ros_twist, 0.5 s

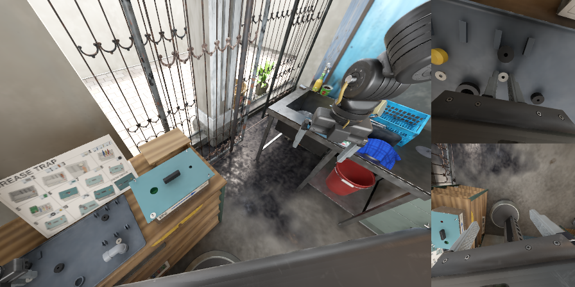R 358 -350 431, 0 0 -100, -58 -81 0, 110. L 229 682 19, 0 0 -100, 51 -86 0, 21. Base. Camera 128 -11 769, 66 -10 -74, -15 -99 0

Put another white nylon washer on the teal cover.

right_twist: {linear: {x: 0.000, y: 0.000, z: 0.000}, angular: {x: 0.00, y: 0.00, z: 0.00}}
right_gripper: {position: 0.110}
left_twist: {linear: {x: 0.078, y: -0.102, z: 0.115}, angular: {x: 0.01, y: 0.01, z: -0.43}}
left_gripper: {position: 0.015}
cmd_vel: {linear: {x: 0.000, y: 0.000}, angular: {z: 0.000}}
